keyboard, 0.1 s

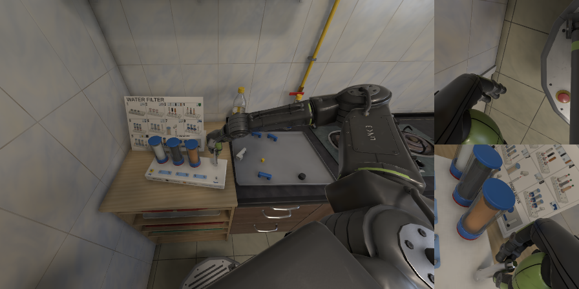R -9 481 435, 1 100 0, -67 1 74, 13, tips 15 32 125, 24 58 126, 7 62 126, -10 40 66, -22 39 59. L -235 955 -185, 54 61 -59, 69 -71 -10, 96, tips 15 12 123, 21 -106 124, 4 -106 125, -13 -107 122, -28 -104 102. Base. Head -25 45. Camera 1447, 0 71 71, 100 0 0

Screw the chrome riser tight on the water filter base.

R> e4 x3
